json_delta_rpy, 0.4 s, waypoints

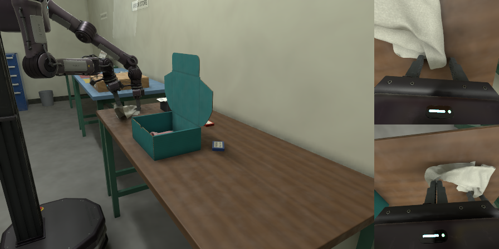R 405 -23 111, 25 3 -97, 0 100 3, 2. L 568 142 24, 5 0 -100, 34 94 2, 57. Base. Camera 91 -1359 446, 45 83 -33, 88 -48 0

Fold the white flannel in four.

{"right": {"position": {"x": -0.1, "y": 0.2, "z": 0.0}, "grip": 0.00}, "left": {"position": {"x": 0.0, "y": 0.5, "z": -0.5}, "grip": 0.43}}
